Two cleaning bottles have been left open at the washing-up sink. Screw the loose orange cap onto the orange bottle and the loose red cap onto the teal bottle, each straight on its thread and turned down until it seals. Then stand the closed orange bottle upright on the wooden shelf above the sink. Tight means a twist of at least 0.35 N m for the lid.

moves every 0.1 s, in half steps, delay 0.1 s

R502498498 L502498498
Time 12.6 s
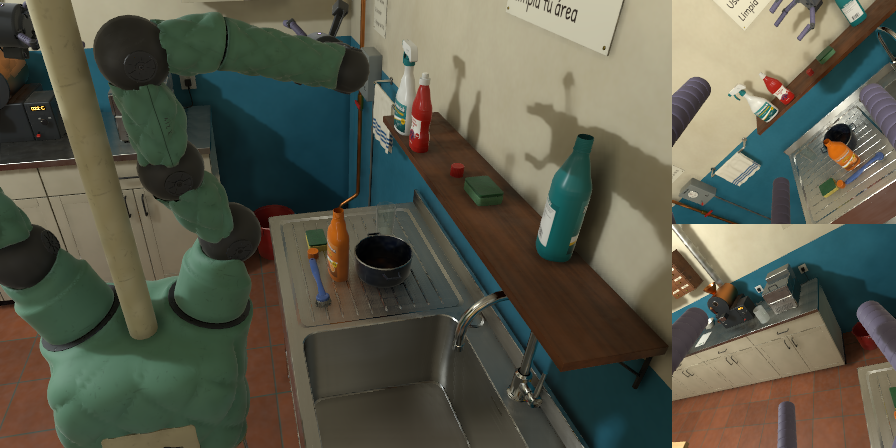C534 R486571528463507593592494538102e434548430 L372560520600507503501527404102e331549433

R500504498498500498500 L506504499
R500514498494498499497 L512516502500498500500
R496534501485494496500 L523540509498496500500
R496556503475492494497 L537568517496494501500
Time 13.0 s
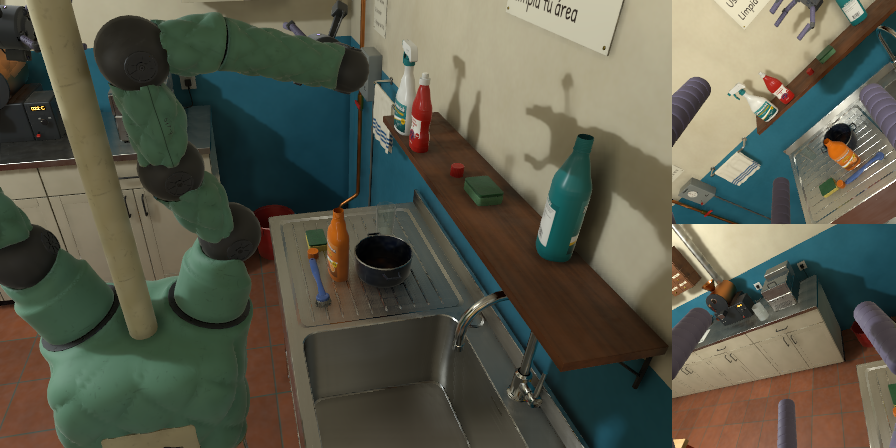C534 R485573528462509592592494538099e435548430 L373562521600507504502527404102e331549433

R495580505464488489500 L550596525496494501500
R495598507458486486497 L561616532494492501500
R495612509453484483500 L568630537494490501500
R495618507450484479497 L570636536494488501500
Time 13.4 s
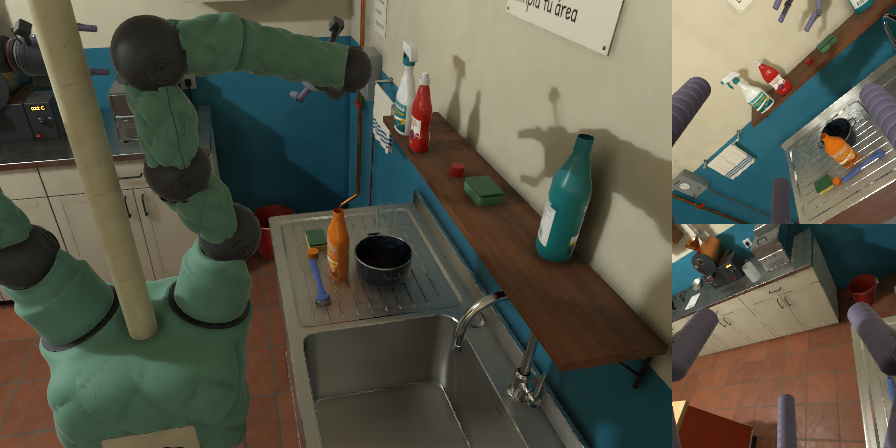C534 R484589530457534584588498547093e444548427 L382582527599507508506524403102e331550439

R489622506452484475500 L572638536494488501500
R482624505453482470497 L570638536494488501500
R471626506455482466500 L570638536494488501500
R458628506456480464496 L568638537492490501500
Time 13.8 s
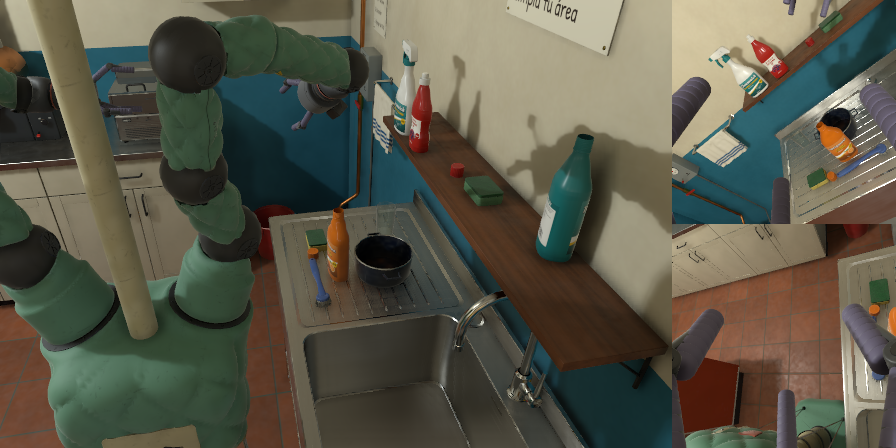C534 R482608532456559568583499555086e454548425 L393602533599507514512521403102e330553448

R443626510462478459500 L568638539492488499500
R427626515465476457497 L568638539494488499500
R418620522471474454500 L570640538494488499500
R411618527475472455497 L568638539494488499500
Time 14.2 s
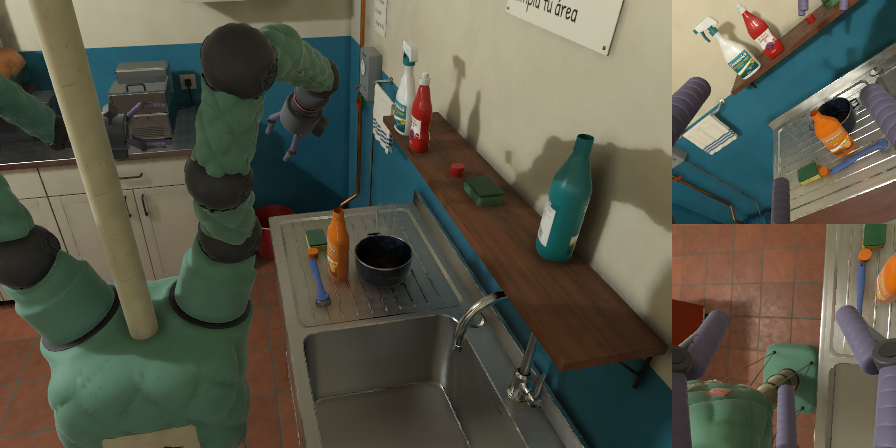C534 R472630534465582546575494566079e471550425 L405626540598507519518517403102e331559465

R411614539479470455500 L568638539494488499500
R414614549483468454497 L568638539493488497500
R430612563489464455500 L568638539493488497500
R450614574494462456497 L568640539495488497500
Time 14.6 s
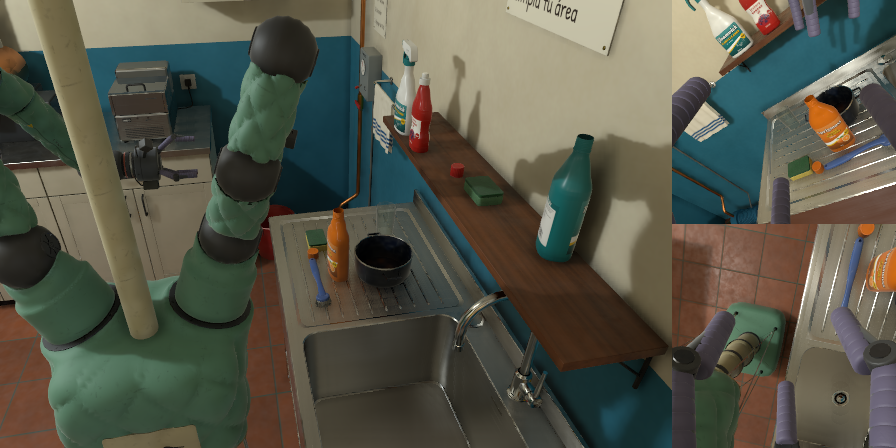C534 R458651541482594530558486580073e484551444 L417650547597506524523513404102e335572485

R480612584496462458500 L568638539495488497500
R509610592499462462500 L568638537495488497500
R538606596501462465500 L568636539493488497500
R562600596502464469495 L568638539493488495500
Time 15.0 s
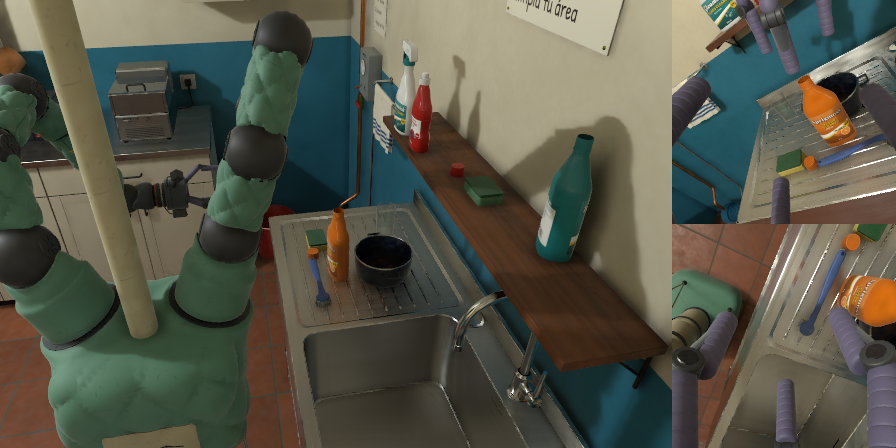C534 R454670556499597525534477591070e481555474 L428674554595505530529509405102e343590503

R578596594504464473500 L568638539495488495500
R590592592505466477500 L568638539495486495500
R596592587505466479500 L568636539495488495500
R597592585505466481496 L568636539495488495500
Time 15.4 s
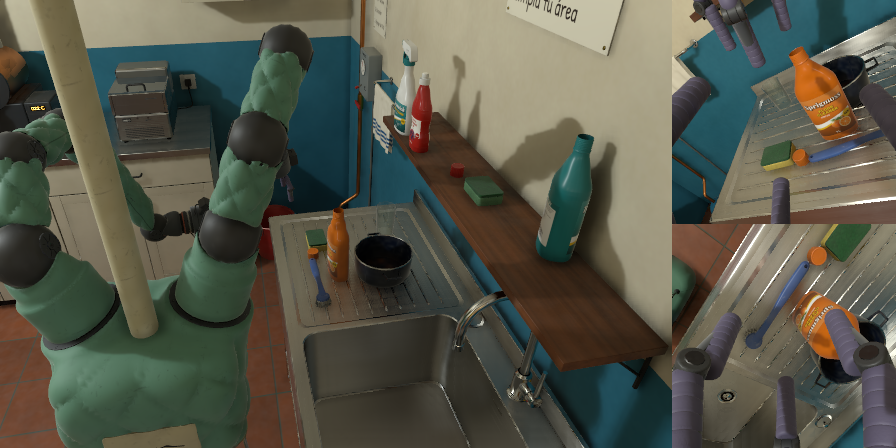C534 R466687573507596527510472595065e480565494 L440698561594503535535505407102e354613515

R591598582506464483500 L562630537495488495500
R580606577508462483500 L557618534495488495500
R560616568506460485500 L544594528
R539624559502458488497 L531566520497492496500
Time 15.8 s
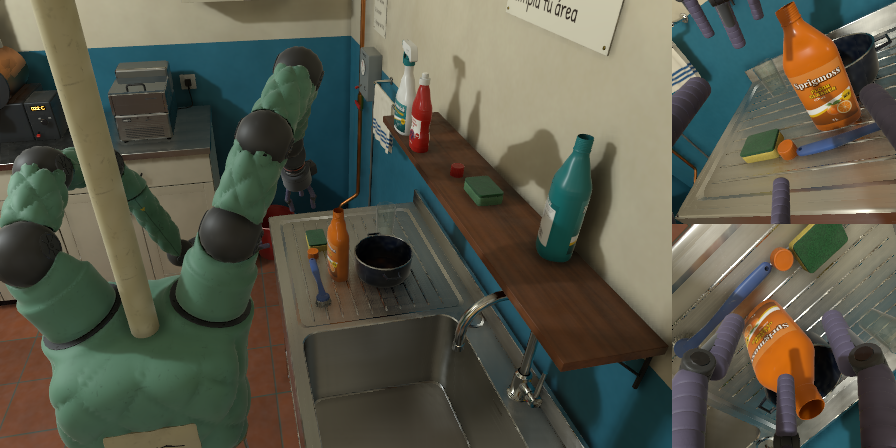C534 R479704588509594532486469594061e484579509 L451720567592501540540501408102e365637520

R521628549493462491500 L516538512
R511628545483464494500
R508624543475470498500e500628583
R512618543468474501500e490644570
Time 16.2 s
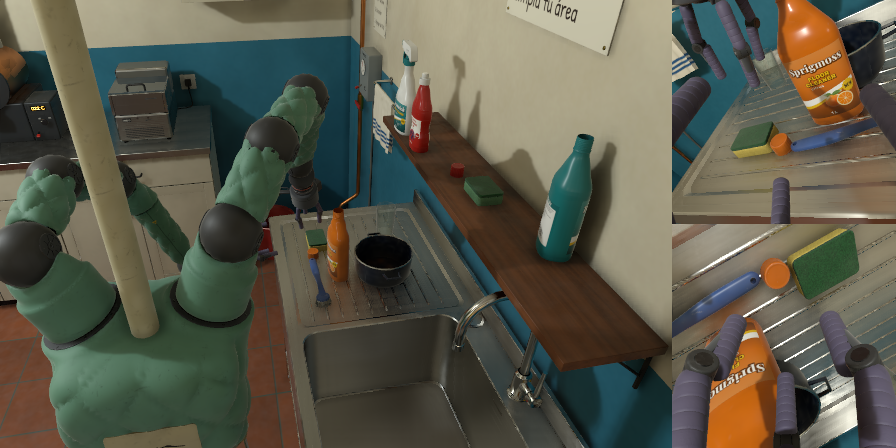C534 R482726598506596529464475590058e487597523 L454727569591500542542500409102e370647520

R512610539462478503500e483652563 L500496498
R509598533462480505500e480650557
R504580526469484507500e478638546
R503558518479488505500
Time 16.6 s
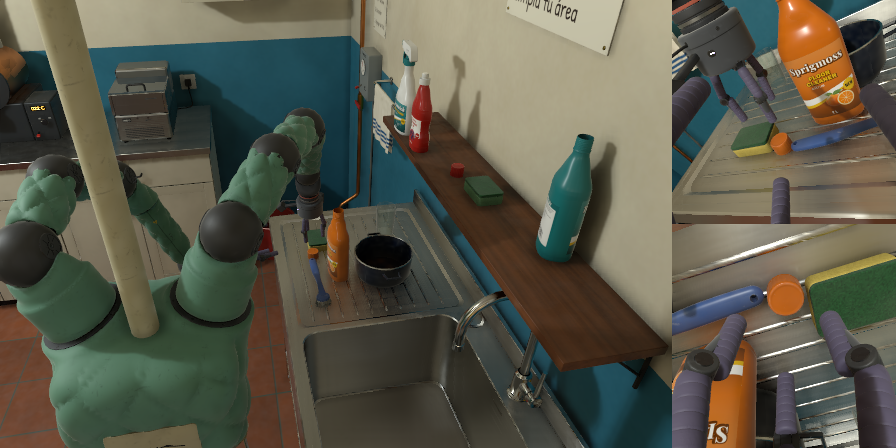C534 R484745605502600508452494588058e484620535 L455727569590500543543500410102e371647520

R501532510488492504500
hold
hold
hold
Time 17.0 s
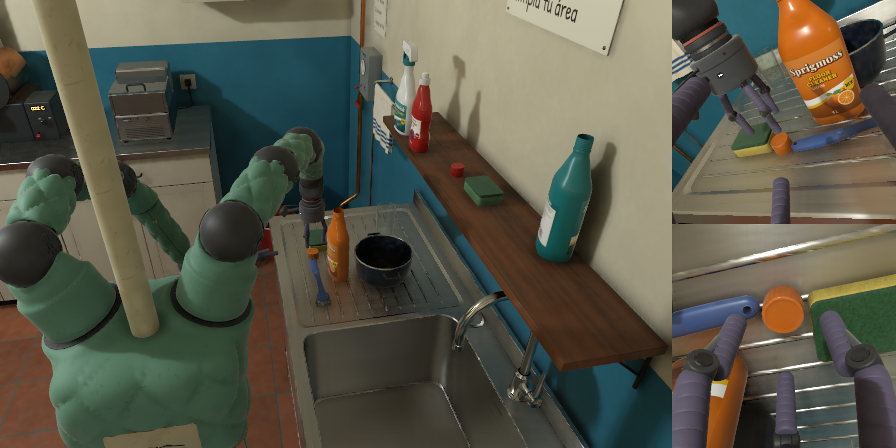C534 R484751607500600500448500586058e482634539 L455727569590500543543500410102e371647520

hold
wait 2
R497494496 L497494496
R497492494 L497492496
hold
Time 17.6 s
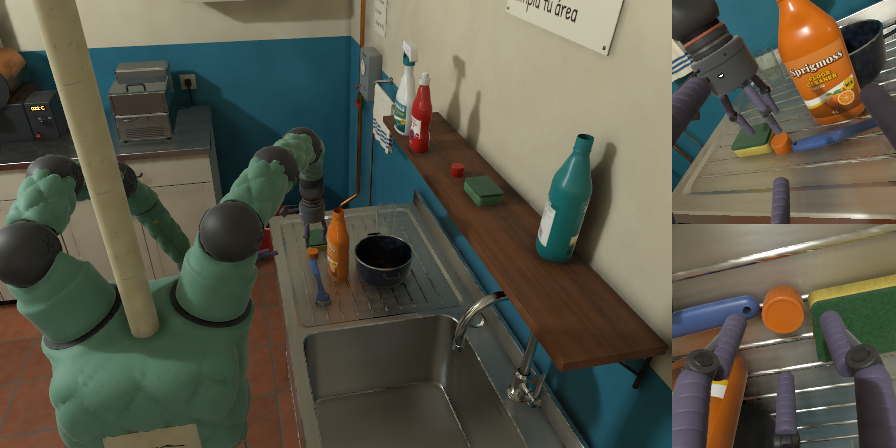C534 R484751607500600500448500586058e482634539 L455727569590500543543500410102e371647520

L497494496
hold
hold
R497506496
R495518495
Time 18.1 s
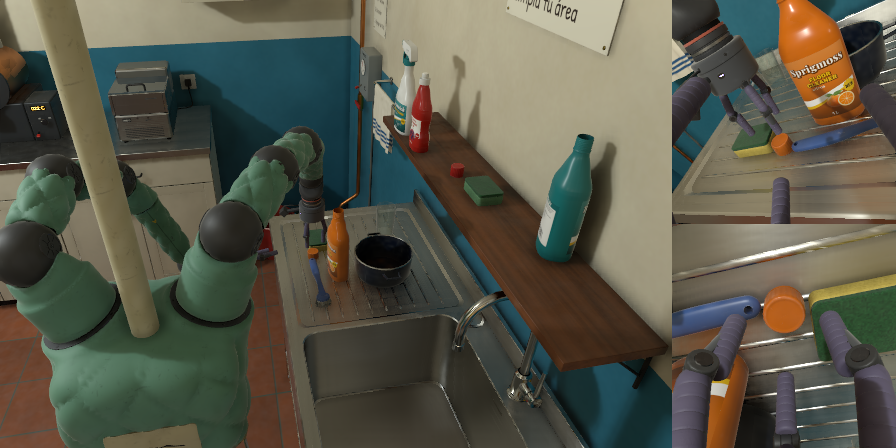C534 R484751607500600500448500586058e482633539 L454726569590500543543500410102e370646520

R493534495
R493542497
R495546497
R497542496
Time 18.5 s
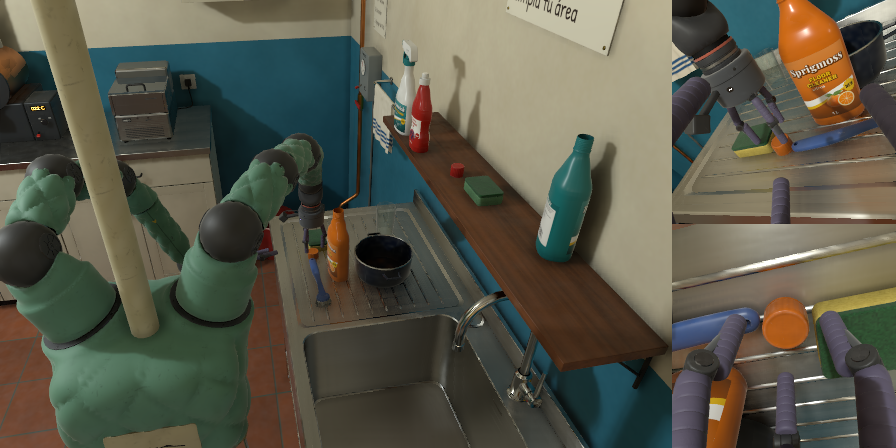C534 R484757606500600500448500586058e481638539 L454726569590500543543500410102e370646520

R497534496
R497524496500500500490
R500512498
R504504497
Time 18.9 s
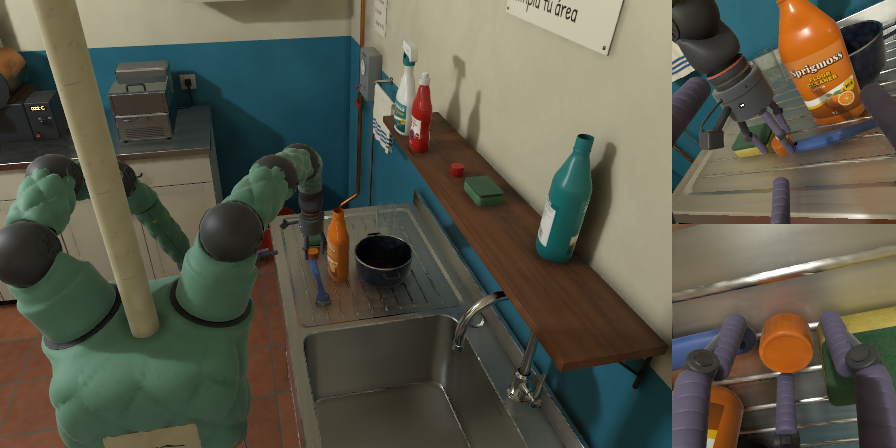C534 R483764606500600500448500586058e480646539 L454726569590500543543500410102e370646520

hold
hold
hold
R497496496500500500473
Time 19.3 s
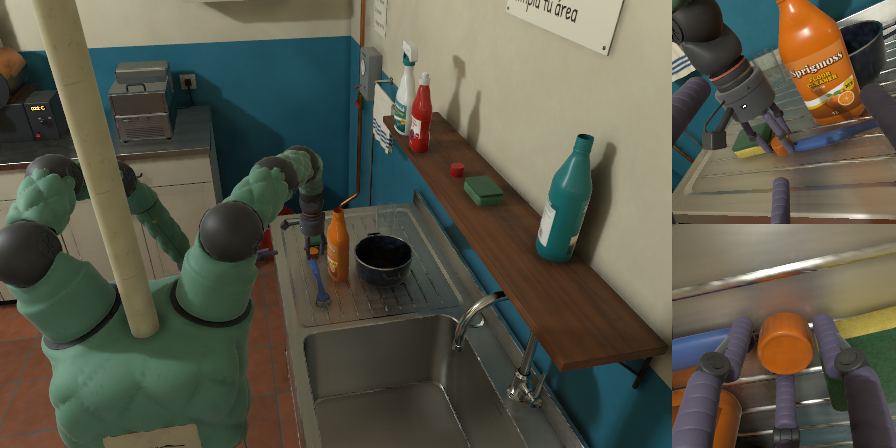C534 R484764607500600500448500586048e480646539 L454726569590500543543500410102e370646520

hold
hold
hold
hold
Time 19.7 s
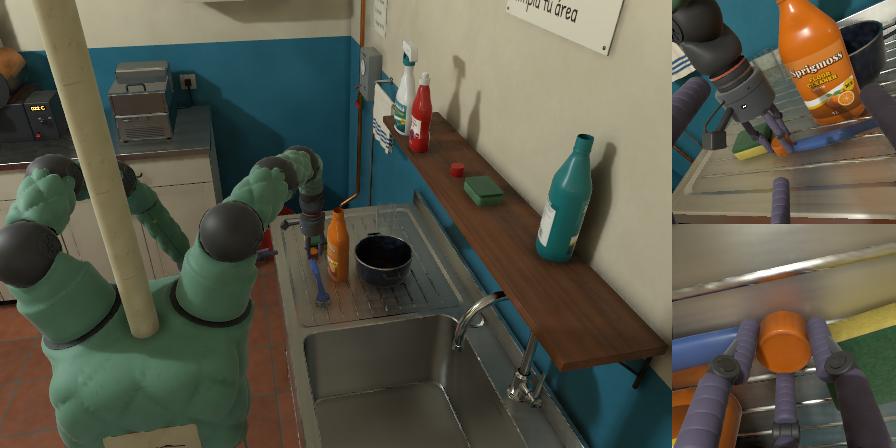C534 R484764607499600500448500586038e480646539 L454726569590500543543500410102e370646520

hold
R499486496
R499472496
R499450496502492498500
R499432496500482498500
R503416493500460500500
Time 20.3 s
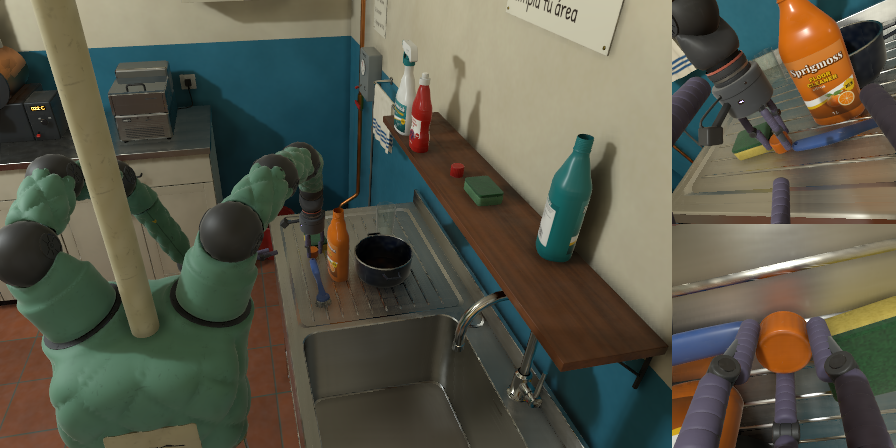C534 R484761606500600500448500585038e481643539 L454726569590500543543500410102e370646520

R505408489500440500500
R508408487500418500500
R510410484498402500500
R510412484498390500500
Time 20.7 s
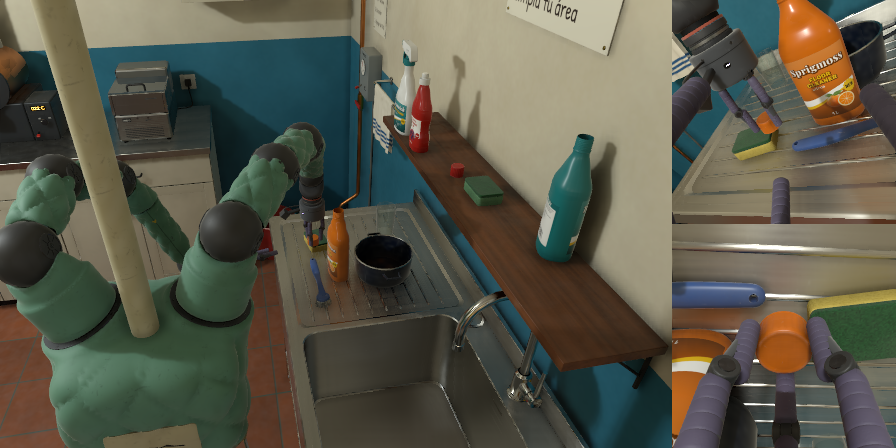C534 R485747606500600501424500565038e483629538 L454726569590500543543500410102e370646520

R510412484498386500500
R512414484500384500500
R512414484500384500500
R512414484500384500500
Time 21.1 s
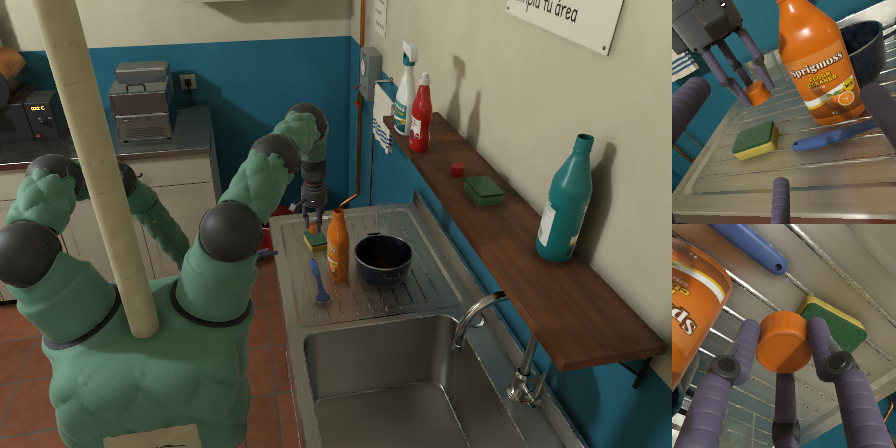C534 R487733603500600500400500505038e486616535 L454726569590500543543500410102e370646520

R510414484500386498500
R512414482500386498500
R513416480500384498500
R517420475498384500500
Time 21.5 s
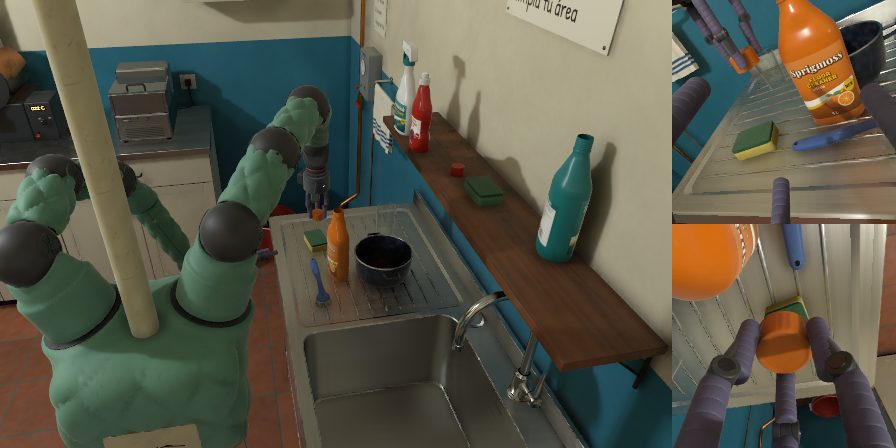C534 R490717601500600501424501435038e488601529 L454726569590500543543500410102e370646520

R522424471498384500500
R529426465498384500500
R533428463500384500500
R534432459500384500500
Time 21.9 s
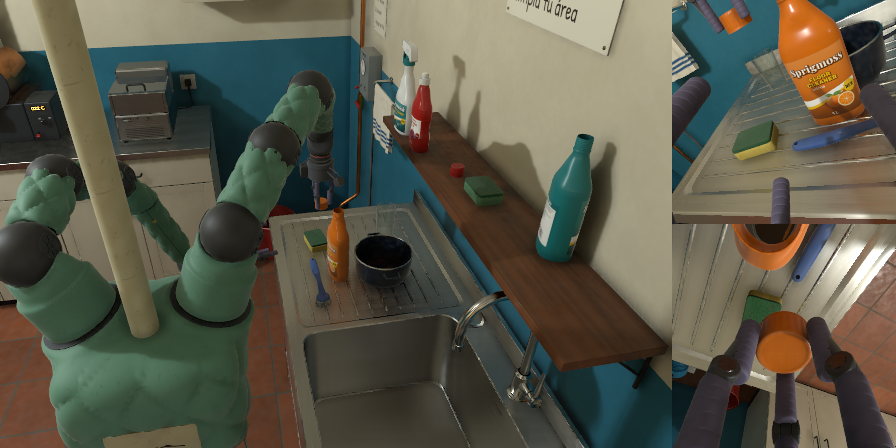C534 R494705596500600500482500402038e490592523 L454726569590500543543500410102e370646520

R536434456500384500500
R536434456500384498500
R536434458500386498500
R533442461500392498500
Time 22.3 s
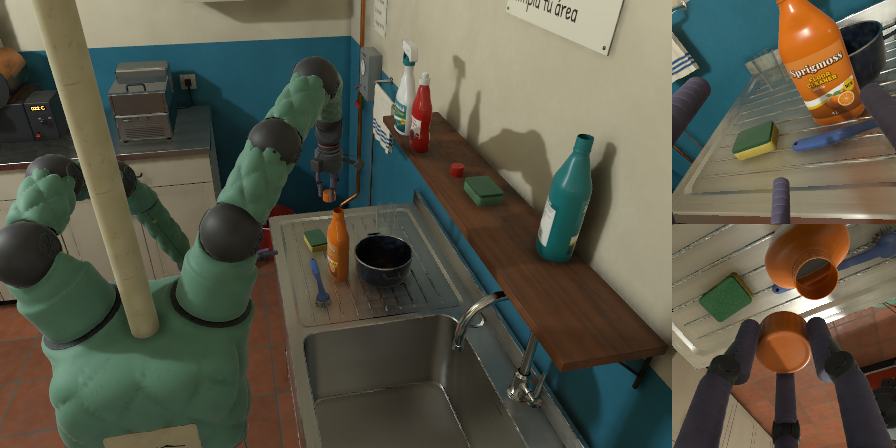C534 R500696590500600501540501408038e493585517 L454726569590500543543500410102e370646520

R531456463498402500500
R524476470498420500500
R519492477498440500500
R510502484500460500500
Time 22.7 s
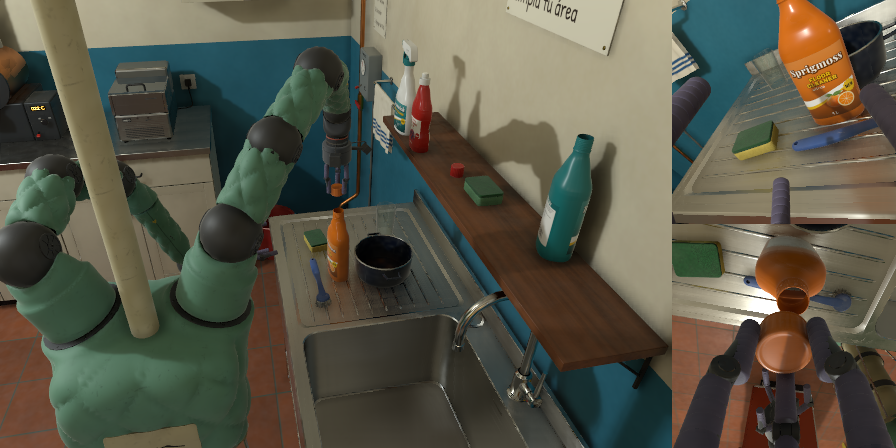C534 R505688585500600500584500446038e495579511 L454726569590500543543500410102e370647520

R505506489500478500500
hold
hold
R499498496
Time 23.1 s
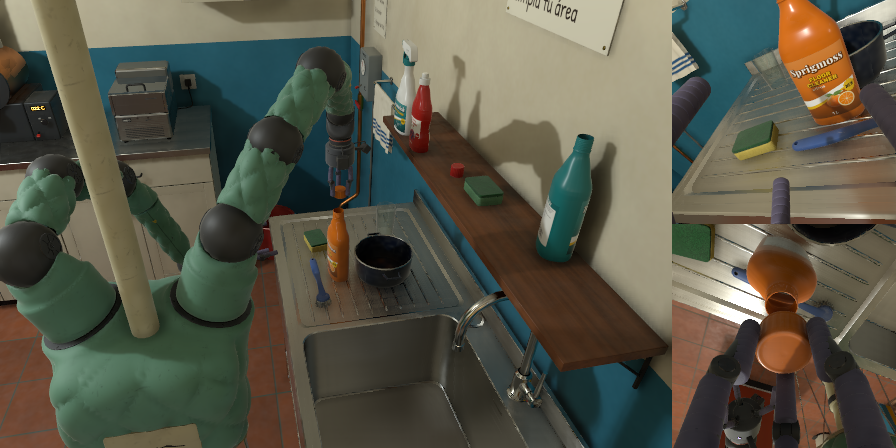C534 R507689583500600500592500462038e495579510 L454726569590500543543500410102e370646520

hold
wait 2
R496508499
R494522499
R492540499
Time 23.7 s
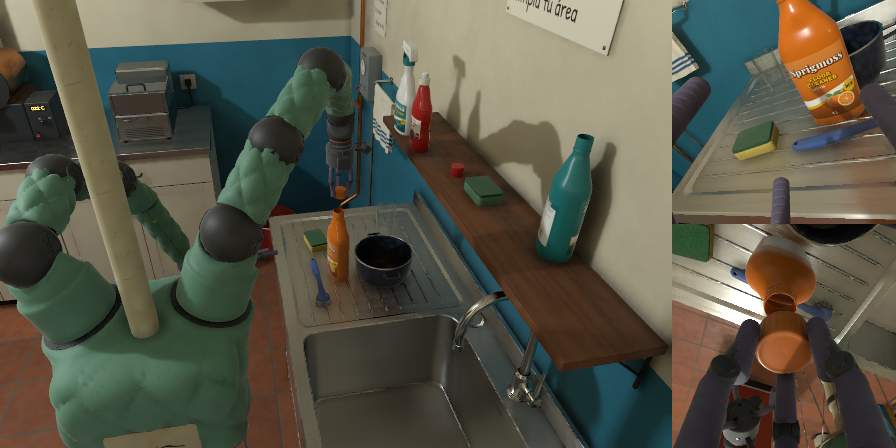C534 R507690583500600500592500462038e496580511 L454726569590500543543500410102e370646520

R492552499
R494554499502498500500
R495548497
R495536497
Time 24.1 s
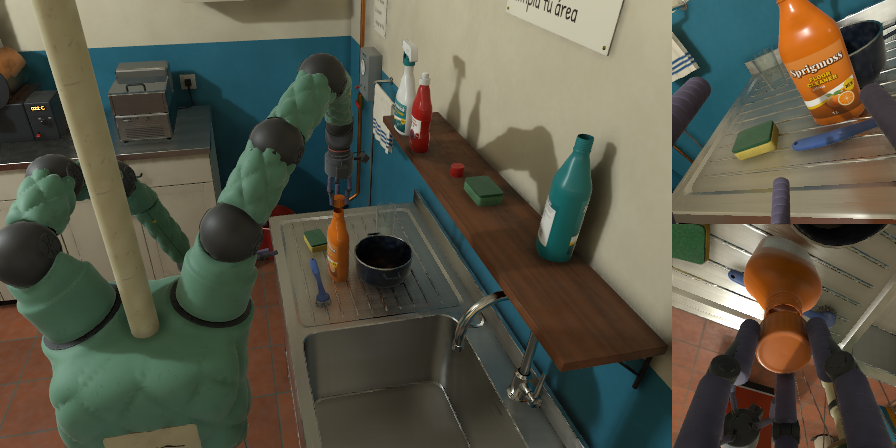C534 R506699583500600500593500462038e496585515 L454726569590500543543500410102e370646520

R497524496
hold
hold
hold
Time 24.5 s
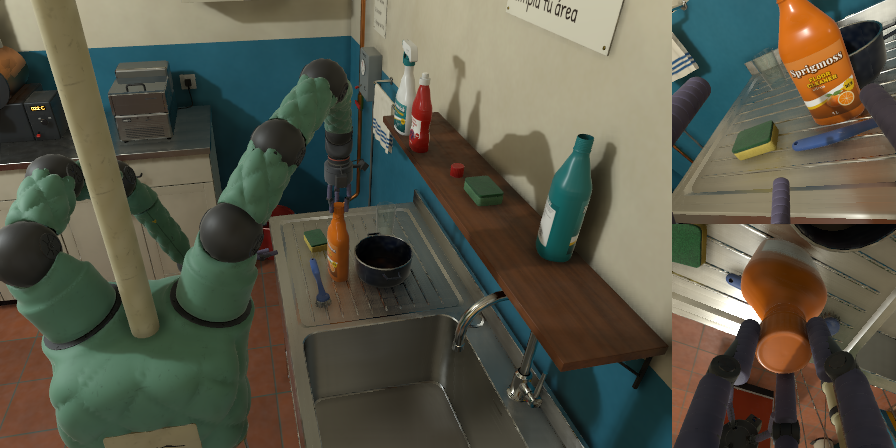C534 R506704583500600500593500463038e497587516 L454726569590500543543500410102e370646520

hold
R497504496
R497510496
R497514496
R498514498500506498500
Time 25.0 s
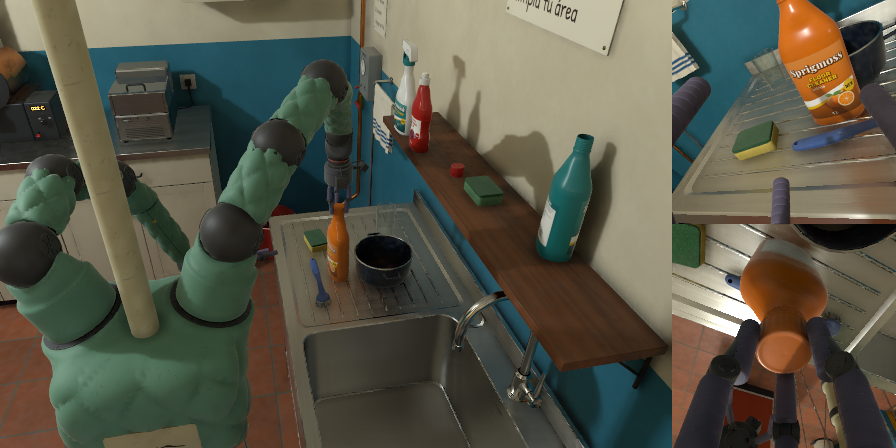C534 R506705583500600500593500463038e497587516 L454726569590500543543500410102e370646520

R500508498500526500500
R498502498500554500500
R497502496500586500500
R497502496500612500500 L500498498
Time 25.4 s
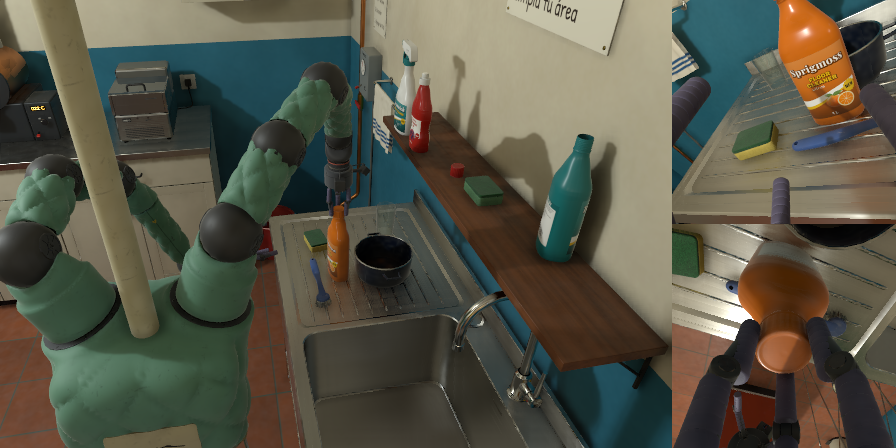C534 R506707583500600500587500451038e497588517 L454726569590500543543500410102e370646520

R498502498500626500500 L506498501
R498502498500632500500 L515496506
R498500498500634500500 L530496512
R497500496502634500500 L545496520
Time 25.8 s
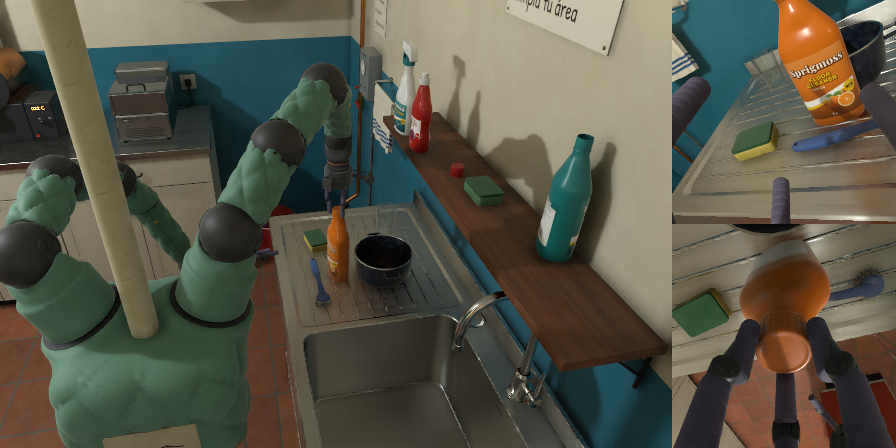C534 R506707583500600500537500407038e497589517 L455726570590500543543500410102e371647520

R497500496502634500500 L560498526
R499500496500634500500 L569498530
R499500496500634500500 L574496534
R497500496502634500500 L575496532
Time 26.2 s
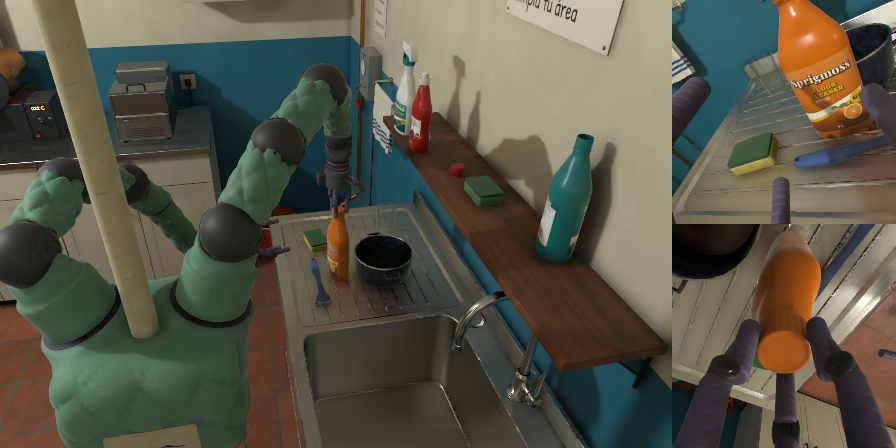C534 R506707583500600500461500408038e497589516 L465726574591500542542500409102e379649519

R497500496502634500500 L571496530
R497500496500634500500 L562496525
R497500496500634500500 L547496519
R497500496500634500500 L530494514
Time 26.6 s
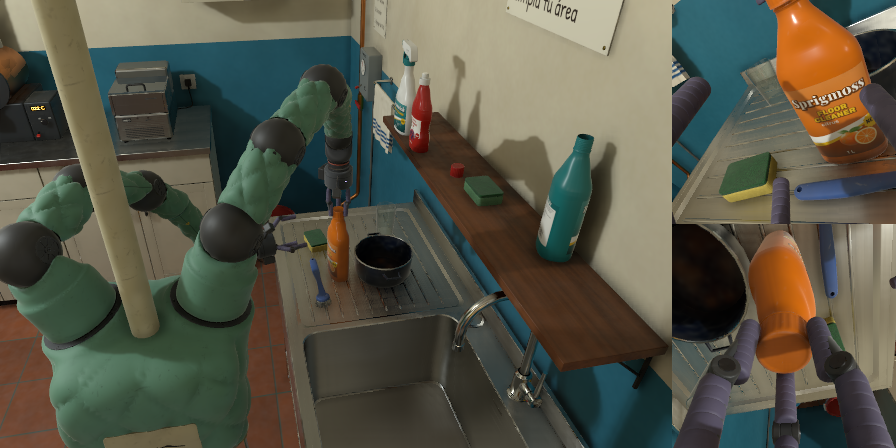C534 R506707583500600500404500471038e496590516 L478726580591500542542500409102e391654518

R497500496500634500500 L515496506
R497500496500634500500e503504508
R497500496500634500500
R497500496500634500500
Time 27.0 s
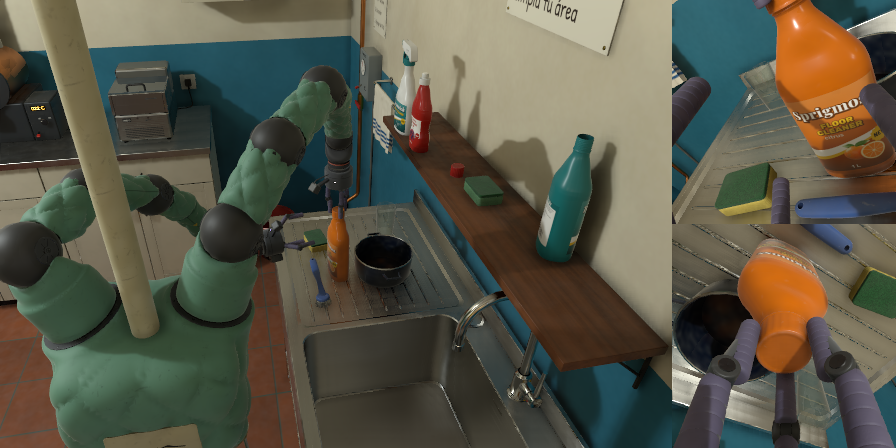C534 R506707583500600500411500547038e496590516 L482726582590500543543500410102e392655517

R497500496500634500500
R497500496500632500500
R498500498500612500500
R498500498500588500500
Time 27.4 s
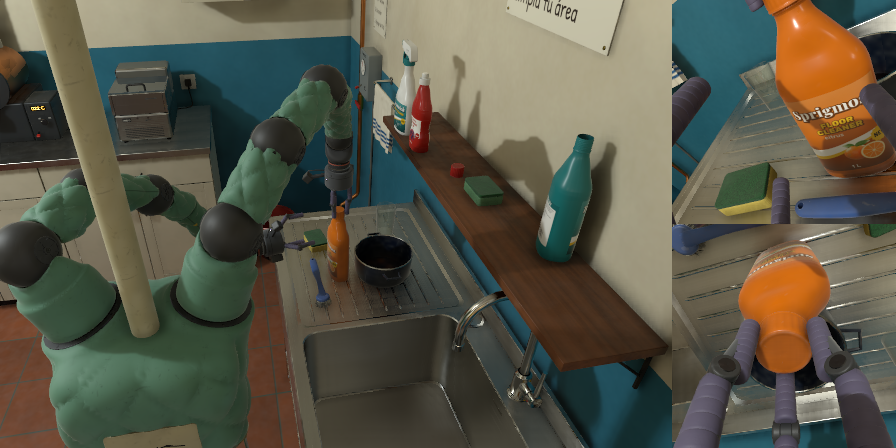C534 R506707583500600500469500595038e496590516 L482726582590500543543500410102e392655517

R498500498500554500500
L500496498
R497500496
R497500496500504498500
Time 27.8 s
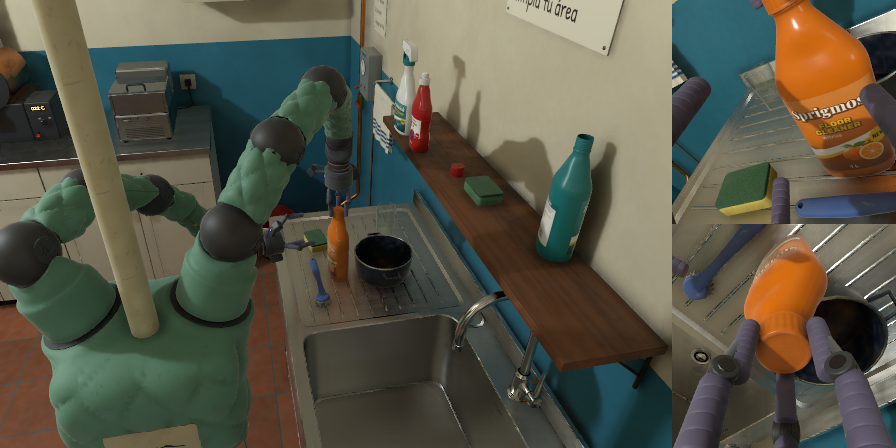C534 R506707584500600500499500600038e496590516 L481726582590500543543500410102e392655517

hold
hold
hold
hold
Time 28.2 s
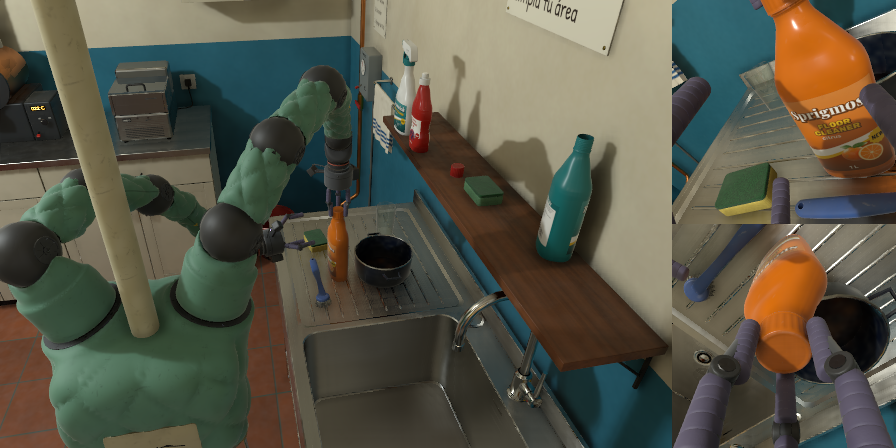C534 R506707584500600500500500600038e496590516 L482726582590500543543500410102e392655517

R499494496500500500500
R499488496
R499474496500498500500
R498458498500492498500
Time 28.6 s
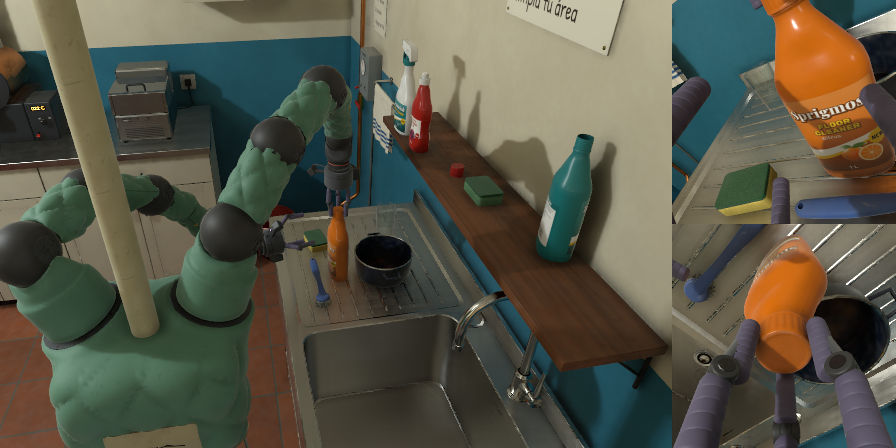C534 R506707584500600500500500600038e496590516 L482726582590500543543500410102e392655517

R496440503500480498500
R493434507502464500500
R492436511500444500500
R491434520500426500500
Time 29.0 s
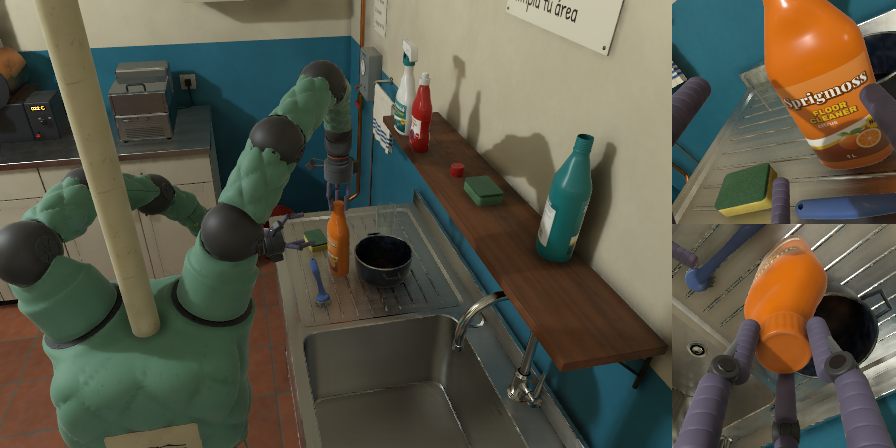C534 R506701584500600500490500600038e495586514 L482726582590500543543500410102e392655517

R489436524500412500500
R489438524500406500500
R489442522500404500500
R489446520500402500500
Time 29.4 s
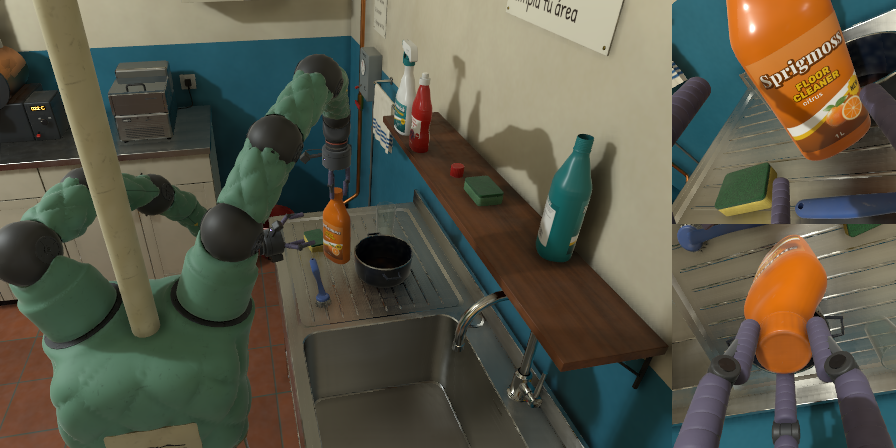C534 R504692588500600500446500584038e494583514 L482726582590500543543500410102e392655517

R490456514500402500500
R491468507500402500500
R493488497502402500500
R492504485500406500500
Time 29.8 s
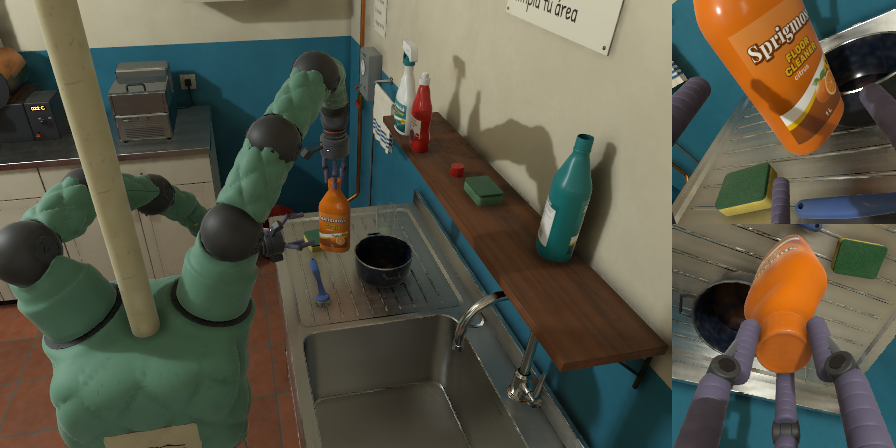C534 R503686591500600500409500541038e492582514 L482726582590500543543500410102e392655517

R486514474500416500500
R477516467500430500500
R460510463500450500500
R444504462500470500500
